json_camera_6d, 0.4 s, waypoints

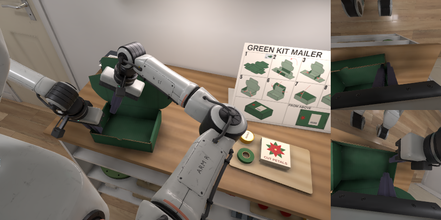R -189 -3 724, -38 56 73, -90 -40 -16, 0. L -259 75 751, 4 43 90, -98 -17 12, 9. Base. Camera 647, 0 -67 -75
{"right": {"position": [-0.189, -0.003, 0.724], "rotation": [-0.198, 0.727, -0.658, -0.904, -0.395, -0.164], "gripper": 0.000}, "left": {"position": [-0.259, 0.075, 0.751], "rotation": [-0.205, 0.887, -0.413, -0.978, -0.170, 0.122], "gripper": 0.009}, "base": [0.000, 0.000, 0.000]}

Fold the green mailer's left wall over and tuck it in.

{"right": {"position": [-0.240, 0.003, 0.753], "rotation": [-0.199, 0.731, -0.653, -0.909, -0.387, -0.156], "gripper": 0.000}, "left": {"position": [-0.259, 0.079, 0.756], "rotation": [-0.213, 0.881, -0.422, -0.977, -0.181, 0.115], "gripper": 0.008}, "base": [0.000, 0.000, 0.000]}
